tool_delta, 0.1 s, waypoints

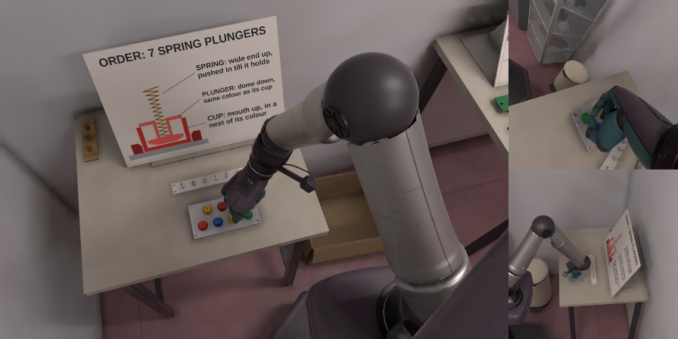R -34 867 349, -3 100 9, -69 5 -72, 0, tips 17 36 107, 19 52 108, 7 43 71, -10 41 63, -21 40 57. Base. Camera 898, -2 88 47, 100 2 0

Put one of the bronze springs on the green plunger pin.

R500491500485506501504t500498500i499508500m500500502r500500502l501499501 B500500500
